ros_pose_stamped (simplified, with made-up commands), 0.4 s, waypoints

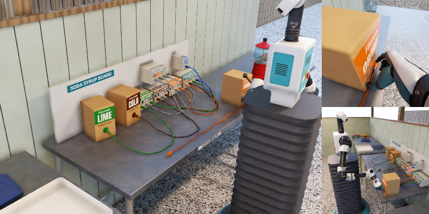R 324 -447 54, 52 -8 -85, -14 -99 0, 50, tips 15 2 124, 15 91 125, 6 44 74, -10 41 66, -21 39 60. Base. Camera -431 1680 1053, 51 -74 -44, -82 -57 1
pose: {position: {x: 0.3236, y: -0.4470, z: 0.0536}, orientation: {x: 0.960, y: -0.068, z: 0.272, w: 0.021}}
gripper: {position: 0.0501}
thumb: {thumb_x: 0.0145, thumb_y: 0.0023, thumb_z: 0.1244}
index: {index_x: 0.0147, index_y: 0.0912, index_z: 0.1250}
middle: {middle_x: 0.0062, middle_y: 0.0435, middle_z: 0.0740}
ring: {ring_x: -0.0100, ring_y: 0.0408, ring_z: 0.0655}
little: {little_x: -0.0215, little_y: 0.0388, little_z: 0.0599}
base: {forward: 0.0000, left: 0.0000, turn_left: 0.000}

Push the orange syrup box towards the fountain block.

pose: {position: {x: 0.3426, y: -0.4470, z: 0.0537}, orientation: {x: 0.960, y: -0.067, z: 0.272, w: 0.021}}
gripper: {position: 0.0504}
thumb: {thumb_x: 0.0149, thumb_y: 0.0020, thumb_z: 0.1242}
index: {index_x: 0.0146, index_y: 0.0918, index_z: 0.1247}
middle: {middle_x: 0.0062, middle_y: 0.0435, middle_z: 0.0733}
ring: {ring_x: -0.0100, ring_y: 0.0408, ring_z: 0.0657}
little: {little_x: -0.0212, little_y: 0.0388, little_z: 0.0599}
base: {forward: -0.0003, left: 0.0000, turn_left: -0.001}
